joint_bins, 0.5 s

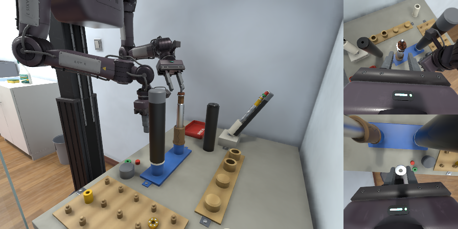R joints -15 8 -20 99 -2 -79 30, 356 -129 136, 6 0 -100, -11 -99 0, 30. L joints -7 9 -26 111 -31 -57 14, 436 -28 287, 45 -46 -76, -72 -70 0, 40. Torso joints 929. Base. Camera 617 -699 420, -27 90 -34, 96 29 3

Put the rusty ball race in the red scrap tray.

156 115 131 41 126 175 122 2 148 118 116 106 140 126 124 0 128 128 128 128
